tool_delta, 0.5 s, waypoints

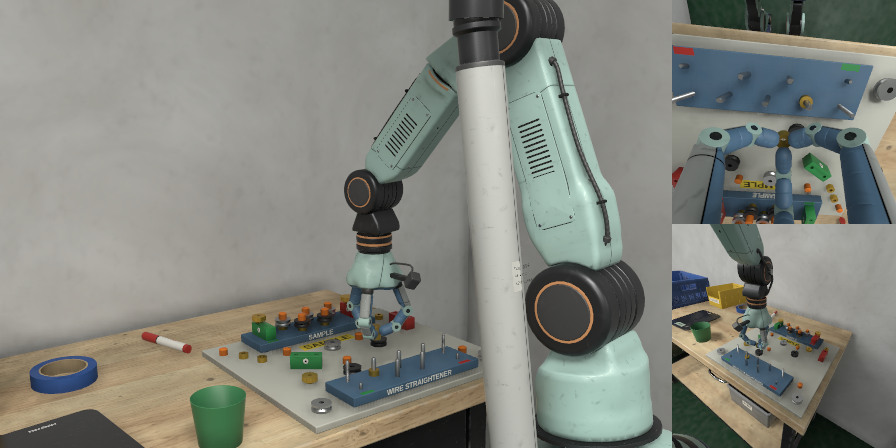R 57 425 1195, 0 100 0, -99 0 -17, 12, tips 0 -15 132, 12 7 132, -11 6 132. Base. Camera 509, 0 19 98, 100 2 0

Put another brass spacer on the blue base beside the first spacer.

R554474508501501514488t500508494i491492493m510494493 B500500500
